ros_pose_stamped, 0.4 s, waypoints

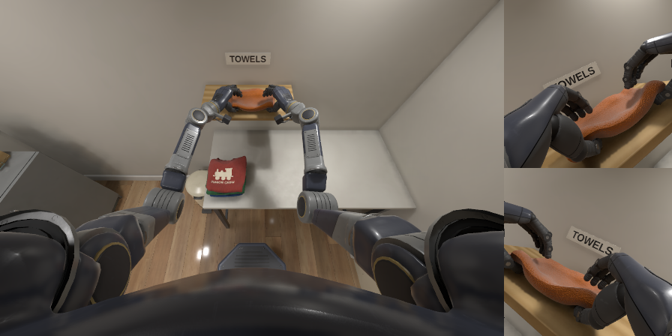R 724 -69 368, 53 46 -71, 70 22 67, 45, tips 15 17 124, 21 77 125, 4 77 125, -12 77 122, -28 79 109. L 724 62 367, 53 -46 -71, -70 23 -67, 45, tips 15 -17 124, 21 -76 126, 4 -77 125, -12 -77 122, -27 -79 109. Base. Head 0 60. Camera 103 0 865, 50 0 -87, 0 -100 0
right_pose: {position: {x: 0.7237, y: -0.0685, z: 0.3681}, orientation: {x: 0.504, y: 0.775, z: 0.367, w: 0.104}}
right_gripper: {position: 0.0446}
right_thumb: {thumb_x: 0.0150, thumb_y: 0.0169, thumb_z: 0.1242}
right_index: {index_x: 0.0207, index_y: 0.0765, index_z: 0.1248}
right_middle: {middle_x: 0.0035, middle_y: 0.0765, middle_z: 0.1251}
right_ring: {ring_x: -0.0125, ring_y: 0.0767, ring_z: 0.1217}
right_little: {little_x: -0.0279, little_y: 0.0787, little_z: 0.1092}
left_pose: {position: {x: 0.7244, y: 0.0620, z: 0.3673}, orientation: {x: -0.503, y: 0.777, z: -0.364, w: 0.105}}
left_gripper: {position: 0.0445}
left_thumb: {thumb_x: 0.0150, thumb_y: -0.0169, thumb_z: 0.1240}
left_index: {index_x: 0.0208, index_y: -0.0759, index_z: 0.1258}
left_middle: {middle_x: 0.0039, middle_y: -0.0769, middle_z: 0.1250}
left_ring: {ring_x: -0.0123, ring_y: -0.0771, ring_z: 0.1218}
left_little: {little_x: -0.0274, little_y: -0.0786, little_z: 0.1088}
base: {forward: 0.0000, left: 0.0000, turn_left: 0.000}
head: {pan: -0.001, tilt: 1.046}

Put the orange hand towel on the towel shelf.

right_pose: {position: {x: 0.5771, y: -0.0933, z: 0.4136}, orientation: {x: 0.489, y: 0.766, z: 0.397, w: 0.131}}
right_gripper: {position: 0.0444}
right_thumb: {thumb_x: 0.0152, thumb_y: 0.0167, thumb_z: 0.1241}
right_index: {index_x: 0.0206, index_y: 0.0772, index_z: 0.1248}
right_middle: {middle_x: 0.0035, middle_y: 0.0763, middle_z: 0.1250}
right_ring: {ring_x: -0.0125, ring_y: 0.0768, ring_z: 0.1217}
right_little: {little_x: -0.0273, little_y: 0.0781, little_z: 0.1098}
left_pose: {position: {x: 0.5772, y: 0.0875, z: 0.4143}, orientation: {x: -0.488, y: 0.767, z: -0.396, w: 0.132}}
left_gripper: {position: 0.0444}
left_thumb: {thumb_x: 0.0149, thumb_y: -0.0166, thumb_z: 0.1240}
left_index: {index_x: 0.0210, index_y: -0.0766, index_z: 0.1260}
left_middle: {middle_x: 0.0039, middle_y: -0.0768, middle_z: 0.1250}
left_ring: {ring_x: -0.0122, ring_y: -0.0772, ring_z: 0.1218}
left_little: {little_x: -0.0273, little_y: -0.0779, little_z: 0.1097}
head: {pan: -0.003, tilt: 1.044}
